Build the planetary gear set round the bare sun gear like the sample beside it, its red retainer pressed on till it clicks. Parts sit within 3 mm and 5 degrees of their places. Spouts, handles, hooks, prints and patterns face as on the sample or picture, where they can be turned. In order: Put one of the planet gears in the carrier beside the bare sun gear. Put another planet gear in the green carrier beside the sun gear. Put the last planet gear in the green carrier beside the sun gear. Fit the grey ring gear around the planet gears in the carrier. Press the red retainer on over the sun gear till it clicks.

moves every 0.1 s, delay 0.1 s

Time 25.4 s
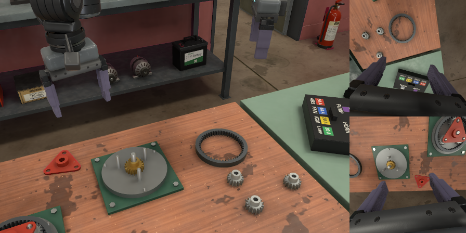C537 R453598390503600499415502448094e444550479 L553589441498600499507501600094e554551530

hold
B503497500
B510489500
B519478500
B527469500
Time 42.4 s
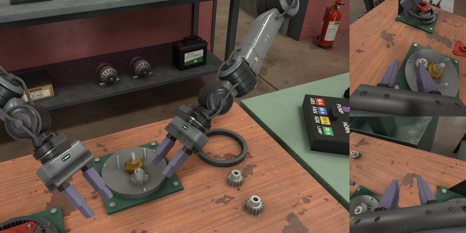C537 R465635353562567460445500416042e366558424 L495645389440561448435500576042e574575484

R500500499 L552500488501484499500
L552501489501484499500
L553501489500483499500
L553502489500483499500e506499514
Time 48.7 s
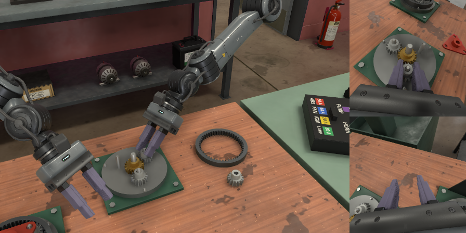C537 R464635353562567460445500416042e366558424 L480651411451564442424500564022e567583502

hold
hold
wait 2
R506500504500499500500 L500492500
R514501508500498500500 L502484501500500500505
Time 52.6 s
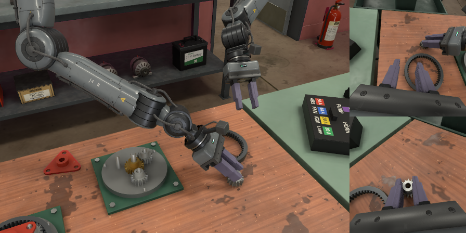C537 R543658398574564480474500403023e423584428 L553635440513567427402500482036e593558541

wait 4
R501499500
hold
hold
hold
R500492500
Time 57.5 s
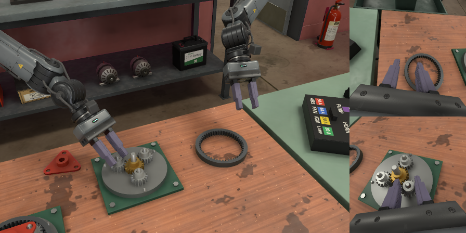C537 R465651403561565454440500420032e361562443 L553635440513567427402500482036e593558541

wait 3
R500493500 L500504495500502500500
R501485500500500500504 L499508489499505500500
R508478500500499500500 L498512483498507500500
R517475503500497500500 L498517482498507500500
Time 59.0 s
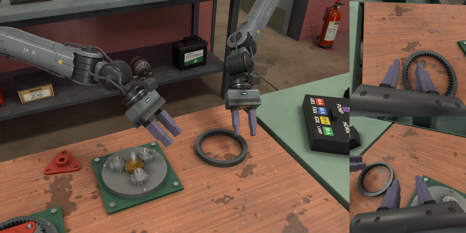C537 R504638410568564464454500411036e378575440 L552653431504564424400500494036e589566534

R547509508500494500500
R543514507500494500500
R535522506500495500500
R526526504501497500500
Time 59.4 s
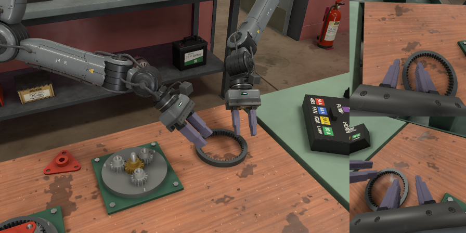C537 R524643413571564471462500407036e396583438 L552653431504564424400500494036e589566534

R514523503501498500500e519503493
R505517501e510500492
R500509499e504500497
hold
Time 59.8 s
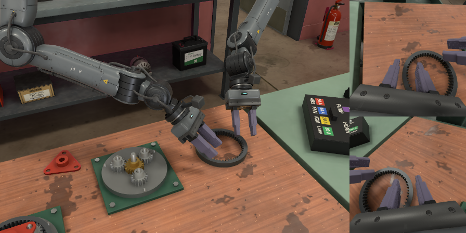C537 R530652414571564473465500407036e406585436 L552653431504564424400500494036e589566534

hold
hold
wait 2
R503505499 L500504497500501500500
R505510498 L500509494
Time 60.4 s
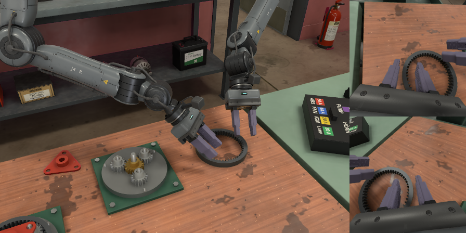C537 R530652414572564473465500407036e406585436 L552653431504564424400500494036e589566534

R506513498 L501513494
R503514498 L500515496
R502513500 L500514499
R500512500500500500464 L500511500500500500464
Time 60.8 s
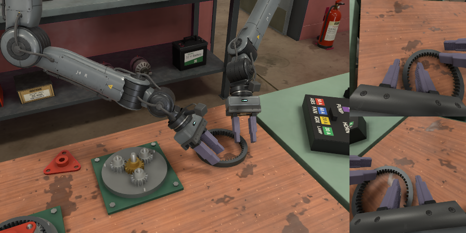C537 R532658413572564473465500407036e411586437 L552659429504564424400500495036e586569531

R500508500 L500507500
R500504500 L500504500
hold
hold
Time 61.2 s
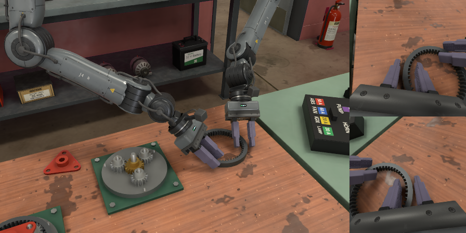C537 R532661413572564473465500407024e412586437 L553662429504564424400500495027e585570531

hold
hold
hold
R500492500 L499492500
R499483500500500500500 L498483499500501500500
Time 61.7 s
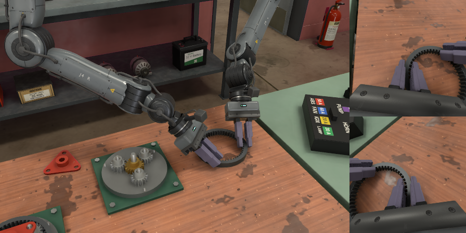C537 R532662413571564473464500407016e412586437 L553662429504564424400500495016e585570531

R495471497 L495471496
R489463494500501499500 L489463493500502500500
R479464491500502499500 L480465488500503501500
R471469488500503499500 L472470485499504501500
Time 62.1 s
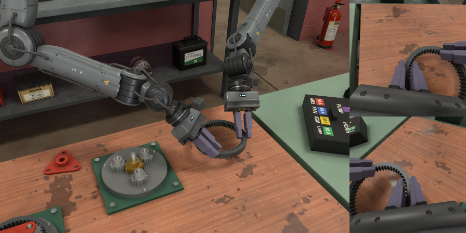C537 R529650412571565472463500407016e405584435 L550650427504565424400501496016e588567532

R465476486500504499500e465488498 L466478482499505501500
R461483484500504500500e464486500 L462483481500505501500
R459489484500504500500e465484498 L460489480500505501500
R458494483500505499500 L459493479500506501500
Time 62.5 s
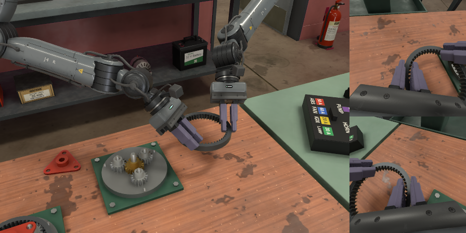C537 R514640406569565467457500410017e389579434 L536640420499564423400501502016e586570528

R458497484500505499500 L459496480500506501500
R458498484500505500500 L459498480500506501500
R458500484500505500500 L459500480500506501500
R459501483500504500500 L459501480500506501500
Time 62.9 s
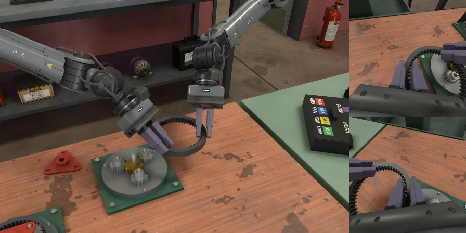C537 R492638398566564461449500414017e372568433 L515638410492564424401500511016e574580516

R460502484500504500500 L460502481500506501500
R461503485500504500500 L462502481500506501500
R467505488501504500500 L468504484500505501500
R474507490501503500500 L474505488500504501500
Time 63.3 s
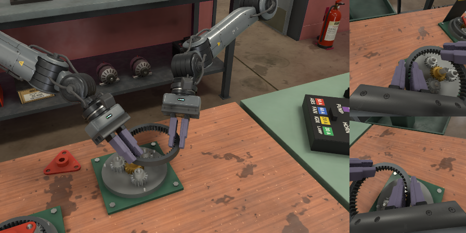C537 R476639392563564457444500417017e364561432 L500639402487564425402500517016e565584508

R482511493 L481510491500503501500e491501481
R487515494500501500500 L486514493500503501500e494500483
R494517497 L493515496
R499516500 L498515500
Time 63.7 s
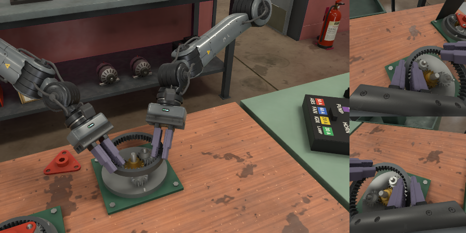C537 R467644388561564454441500420017e361558433 L491644397484564425402500521016e560585501

R500510501 L499509502
hold
hold
hold
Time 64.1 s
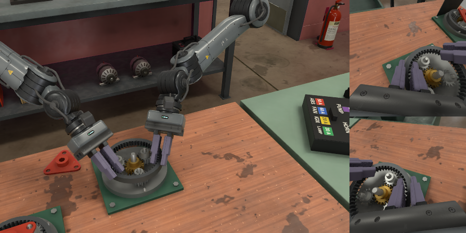C537 R466648388562564454441500420017e363560434 L491649397483564425402500522016e558586500

R501502500501499500500 L500501500501501501500
R501504500502499500500 L501503500502501501500
R501505500 L501504500
R501507500 L500506500
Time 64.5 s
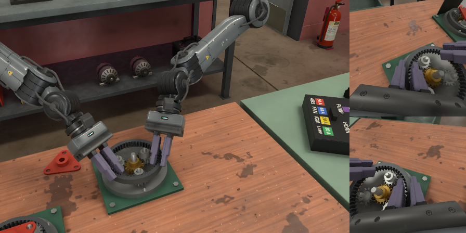C537 R466650388562565455441500419017e363560434 L491650397483565426402499522016e558586500

R500508500 L500507500500500500500
R500508500 L499507500
R500507500501500500500 L499507500
R500507500501500500510 L499507500500500500510
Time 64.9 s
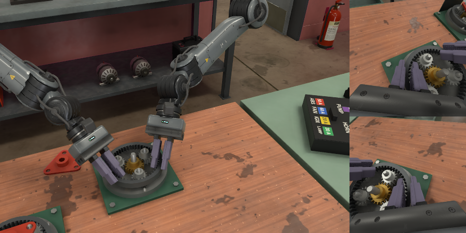C537 R467653388562565455441501419017e365562434 L491653397483566426402500522016e557586499

R500505500 L500504500
R500502500 L499502500
hold
hold
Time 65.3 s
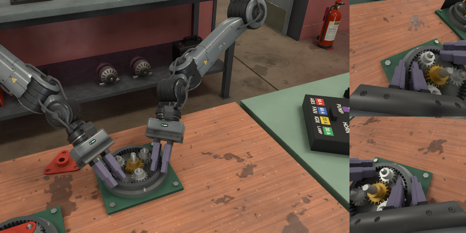C537 R467655388562565456441501419026e366563434 L491655397484566426402500521017e556586499

hold
hold
L501500500
R500500500
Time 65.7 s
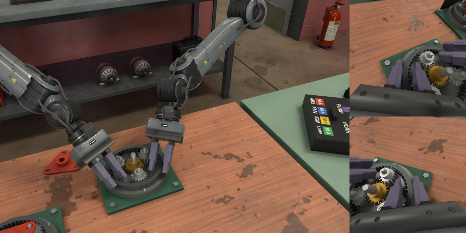C537 R467655388562565456441501419027e366563434 L491655397483566426402500522026e556586499

hold
hold
R500492500 L500492500
R499484500500500500526 L500483500500500500540
R496480502500502500500 L502470499500500500540
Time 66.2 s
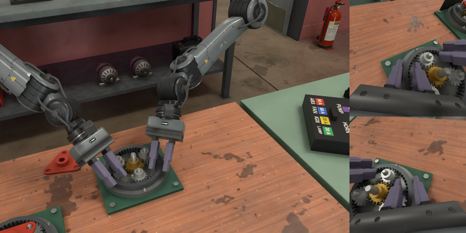C537 R467653388562565456441501419027e365563434 L491653397483566426402500522026e557586499

R491479505500505500500 L506460497500500500540
R483484510500510500500 L516460494501500500540
R475490513501515501500 L526466490501500500540
R471495517501518501500 L535479486501499500532e521492503
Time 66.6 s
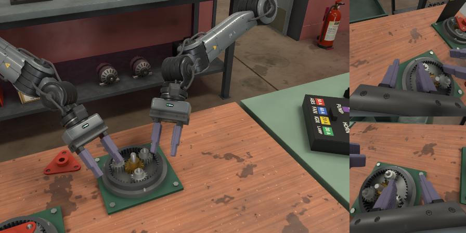C537 R461645391556566450432502426053e360558435 L496636395483566427402499522046e564584500

R470498517500518501500 L538492485e517493503
R468501519500518501500 L528501489
R468501519501519501500 L517507494500500499500
R468501519501519501500 L507506498
